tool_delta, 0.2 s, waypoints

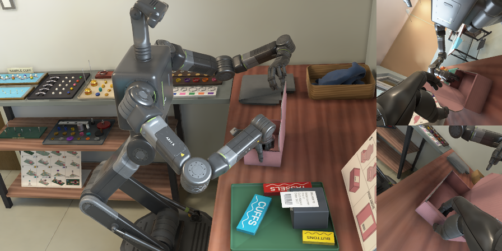R 180 1046 1412, 3 100 -6, 14 5 99, 5, tips 16 37 124, 23 58 124, 6 56 124, -10 43 56, -22 42 51. L 295 888 1683, 9 78 -62, 62 45 64, 50, tips 15 -14 124, 24 -80 126, 7 -80 125, -10 -40 66, -21 -39 60. Base. Camera 1083, -5 52 85, 99 10 0

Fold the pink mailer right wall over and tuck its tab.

R497501501500500500495t499508497i500497499m499497498r500500500l500500500 L498503502500500500501t500499500i500500500m500500500r500500500l500500500
